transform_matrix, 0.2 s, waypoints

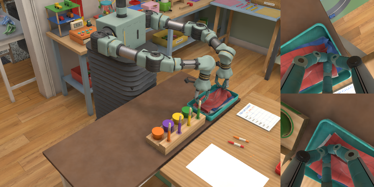R 605 -27 56, -1 -14 -99, 11 98 -14, 0, tips 0 -5 147, 8 2 147, -7 2 147. L 645 196 56, 1 12 -99, 11 99 12, 0, tips 0 6 145, 6 -3 143, -9 -4 143. Base. Camera 1139 -1188 1009, -52 62 -59, 77 63 -1
right matrix: -0.994 0.107 -0.013 0.605 0.108 0.984 -0.142 -0.027 -0.002 -0.142 -0.990 0.056; gripper: 0.000; thumb: 0.000 -0.005 0.147; index: 0.008 0.002 0.147; middle: -0.007 0.002 0.147
left matrix: -0.994 0.110 0.013 0.645 0.110 0.986 0.122 0.196 0.001 0.122 -0.992 0.056; gripper: 0.000; thumb: 0.000 0.006 0.145; index: 0.006 -0.003 0.143; middle: -0.009 -0.004 0.143
base: 0.000 0.000 0.000

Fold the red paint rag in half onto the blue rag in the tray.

right matrix: -0.994 0.107 -0.013 0.605 0.108 0.983 -0.149 -0.028 -0.003 -0.150 -0.989 0.048; gripper: 0.028; thumb: 0.000 0.017 0.132; index: -0.022 -0.013 0.124; middle: 0.022 -0.013 0.124
left matrix: -0.994 0.109 0.017 0.643 0.110 0.984 0.140 0.195 -0.001 0.141 -0.990 0.052; gripper: 0.001; thumb: 0.000 -0.006 0.137; index: -0.010 0.006 0.132; middle: 0.006 0.004 0.134
